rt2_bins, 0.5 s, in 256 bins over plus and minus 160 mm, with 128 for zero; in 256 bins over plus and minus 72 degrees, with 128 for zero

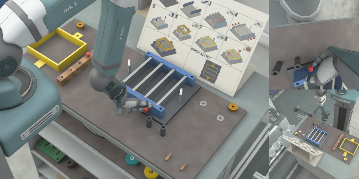R 435 -111 50, 67 -57 -47, -7 59 -80, 18, tips 14 23 124, 15 69 125, 6 43 75. Base. Camera -243 -623 1079, 52 42 -74, 63 -78 0

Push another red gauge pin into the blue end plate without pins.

0 133 169 160 158 117 96 216 128 128 128 129 125 128 128 128 128 128 128 128
